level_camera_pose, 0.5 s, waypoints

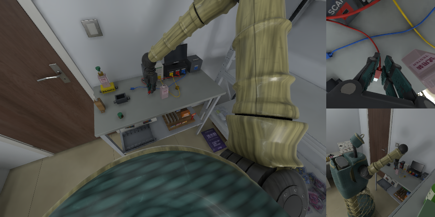R -86 557 621, -2 100 5, 83 4 -56, 16. Base. Head -20 52. Camera 613, 0 79 62, 100 0 0
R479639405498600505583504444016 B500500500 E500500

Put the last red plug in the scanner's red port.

R479637409498600506513506401000
